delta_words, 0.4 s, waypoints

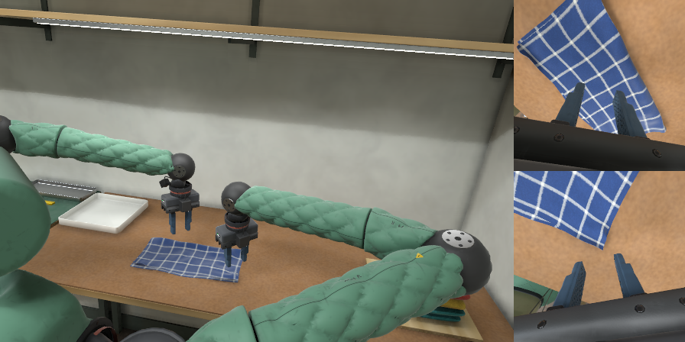R -18 591 845, 2 99 12, 85 -8 51, 40. L -207 580 981, 0 100 -3, 81 2 59, 40. Base. Camera 680, 3 35 94, 100 -7 0

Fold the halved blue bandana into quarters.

R left 4 down 14 away 15 tipnear 1 cw 24 tipleft 4 L right 119 down 20 away 10 tipnear 2 cw 27 tipright 1 B500500500
